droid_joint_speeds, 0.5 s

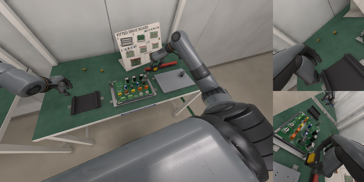R joints 17 50 3 102 83 -89 -61, 553 -340 128, 18 -2 -98, 22 98 2, 22, tips 17 20 123, 26 72 125, 6 45 63, -14 42 56. L joints 67 91 -71 117 -113 51 -129, 527 229 150, 0 0 -100, -100 6 0, 35, tips 17 -21 124, 26 -72 125, 6 -72 125, -13 -40 66. Torso joints 648. Base. Head -21 56. Camera 116 -26 578, 52 -20 -83, -36 -93 0

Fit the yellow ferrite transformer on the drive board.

[0.18, -0.22, -0.43, 0.28, -0.34, 0.19, 0.49, 0.93, 0.000, 0.014, -0.005, -0.002, -0.014, -0.006, 0.000, 0.000, 0.000, 0.000, 0.000, 0.000, 0.00, 0.00, 0.00, 0.00, 0.00, 0.00, 0.00, 0.64, 0.000, 0.000, 0.000, 0.000, 0.000, 0.000, 0.000, 0.000, 0.000, 0.000, 0.000, 0.000, 0.000, 0.000, 0.000, 0.000, 0.00, 0.00]
